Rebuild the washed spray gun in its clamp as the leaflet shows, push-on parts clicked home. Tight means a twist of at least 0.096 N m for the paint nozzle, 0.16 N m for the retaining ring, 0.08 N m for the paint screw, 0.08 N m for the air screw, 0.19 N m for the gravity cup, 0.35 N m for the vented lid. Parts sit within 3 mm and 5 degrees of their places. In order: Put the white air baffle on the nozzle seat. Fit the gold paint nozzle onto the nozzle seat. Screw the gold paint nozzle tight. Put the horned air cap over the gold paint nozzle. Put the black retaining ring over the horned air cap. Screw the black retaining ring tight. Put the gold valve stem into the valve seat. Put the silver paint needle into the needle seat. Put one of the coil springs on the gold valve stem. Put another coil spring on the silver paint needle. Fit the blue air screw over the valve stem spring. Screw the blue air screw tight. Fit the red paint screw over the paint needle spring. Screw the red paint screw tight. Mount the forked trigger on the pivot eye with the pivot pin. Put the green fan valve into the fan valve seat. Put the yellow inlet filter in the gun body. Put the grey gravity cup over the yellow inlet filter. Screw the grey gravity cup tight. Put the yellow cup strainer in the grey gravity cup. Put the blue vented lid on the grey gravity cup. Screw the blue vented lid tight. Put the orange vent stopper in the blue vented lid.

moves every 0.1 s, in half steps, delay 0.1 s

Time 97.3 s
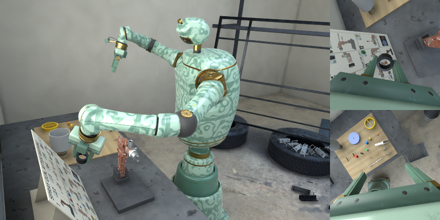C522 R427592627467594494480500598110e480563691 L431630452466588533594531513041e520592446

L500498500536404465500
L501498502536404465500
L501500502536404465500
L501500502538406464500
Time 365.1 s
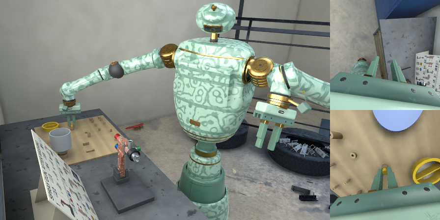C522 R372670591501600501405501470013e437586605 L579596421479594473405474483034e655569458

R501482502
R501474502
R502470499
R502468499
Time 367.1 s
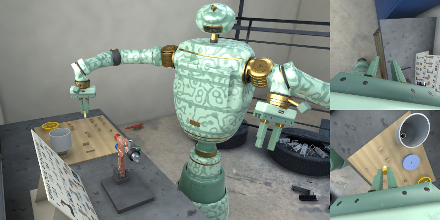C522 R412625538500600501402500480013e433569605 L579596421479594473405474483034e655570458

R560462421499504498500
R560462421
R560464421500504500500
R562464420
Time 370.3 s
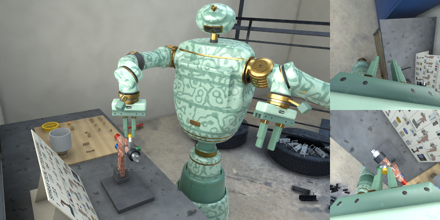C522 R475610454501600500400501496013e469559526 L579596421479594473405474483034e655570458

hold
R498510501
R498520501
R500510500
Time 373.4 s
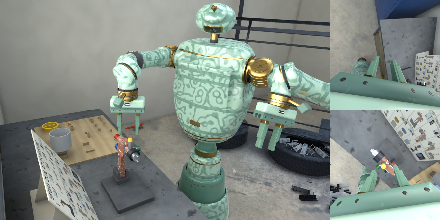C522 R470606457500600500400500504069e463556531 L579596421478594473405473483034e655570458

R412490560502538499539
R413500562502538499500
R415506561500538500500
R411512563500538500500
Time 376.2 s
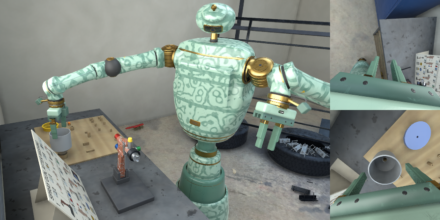C522 R385645518500600501496499600110e438575565 L579596421479594473405474483034e655569458

R500514500
hold
hold
R501498502501500502460
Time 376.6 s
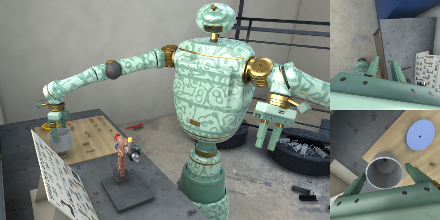C522 R385647518500600501496499600110e439576564 L579596421479594473405474483034e655569458

R501498502501500502460
R500498500500500500460
R500500500499500498490
R502500499500500500490
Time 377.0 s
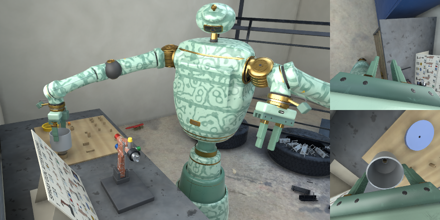C522 R385647518500600501496499600091e439576564 L579596421479594473405474483034e655569458

R502500499498500501490
hold
hold
hold
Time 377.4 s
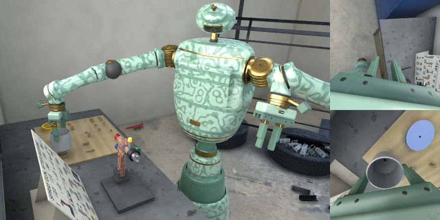C522 R385647518499600501496499600091e439576565 L579596421479594473405474483034e655569458

R500500500500500500500
hold
hold
R501492502
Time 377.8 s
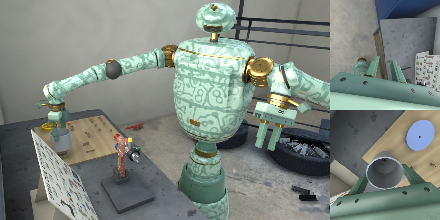C522 R385647518500600501496499600091e439576564 L579596421479594473405474483034e655569458

R501482502
R501474502
R502470499
R500466500
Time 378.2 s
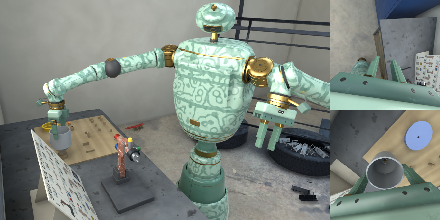C522 R386643518499600501496499600091e437574567 L579596421479594473405474483034e655569458

R500466500500492500500
R501480502500454500500
R501492502500414500500e498496501
R500498500500396500500e501498497
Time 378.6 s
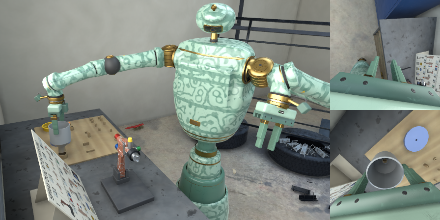C522 R385638518499600500472499596091e436572568 L579596421479594473405474483034e655569458

R500498500502392499500
R501500502503392501500
R503500501501392502500
R501498502501392502500
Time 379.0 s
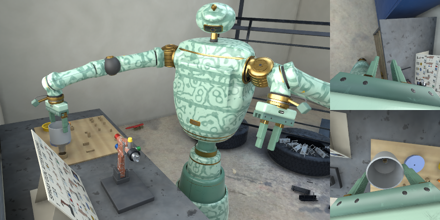C522 R385638518500600501410499544091e437573568 L579596421479594473405474483034e655569458

R500498500500394500500
R500498500500394500500
R501500502501392502500e497502504
R501500502501392502500
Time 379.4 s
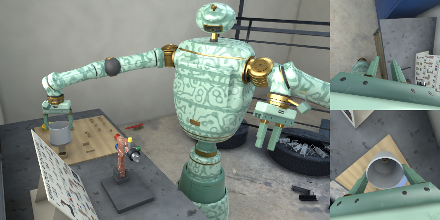C522 R385638518500600500406500465091e437574568 L579596421479594473405474483034e655569458

R500498500501392502500
R500498500500392500500
R500498500500392500500
R500498500501392502500e498496501
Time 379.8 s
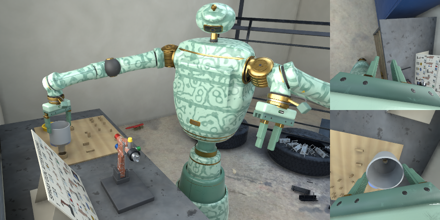C522 R385638518500600500463500407091e437575568 L579596421479594473405474483034e655569458

R504494498501396502500
R522464486500422500500
R542436473500450500500
R555422464500462500500
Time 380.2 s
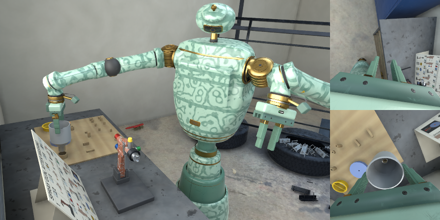C522 R388633515499600500529501404091e436572571 L579596421479594473405474483034e655569458

R565422456499466498500
R568424453501464497500
R571428451502464499500
R573432450500466500500
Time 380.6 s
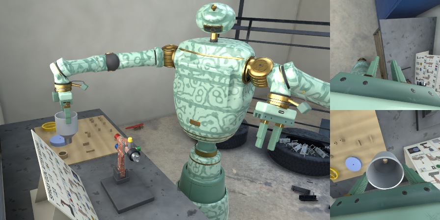C522 R402617506499600501554501416091e436566570 L579596421479594473405474483034e655570458

R575434449499464498500
R575436449501464497500
R577436448502464499500
R577438448500466500500e520460457
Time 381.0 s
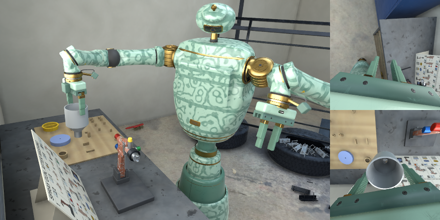C522 R418603495500600501575501434091e438560562 L579596421479594473405474483034e655570458

R578440447500464500500
R578444447500464500500
R578446447499464498500
R578446447499466498500
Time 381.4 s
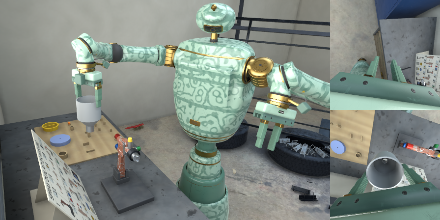C522 R435591483500600501590501457091e445552551 L579596421479594473405474483034e655569458

R579448444500464500500
R582452445500464500500
R584454444500464500500
R583458442500464500500
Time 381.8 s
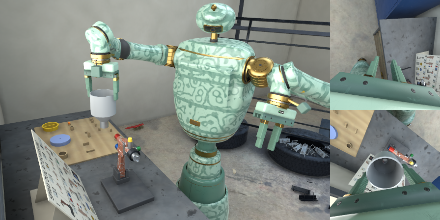C522 R452580470500600501599500483091e458545537 L579596421479594473405474483034e655569458

R583466442500464500500
R578480447498466501500
R570496454498466501500
R547514468498464501500
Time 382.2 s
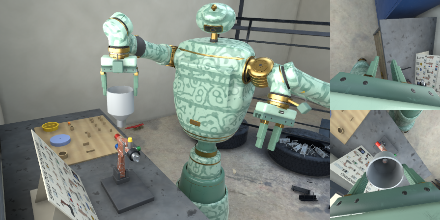C522 R470574458500600501599500510091e478542525 L579596421479594473405474483034e655569458

R523526483498466501500
R508520494499480498500
hold
R500498500500500500500
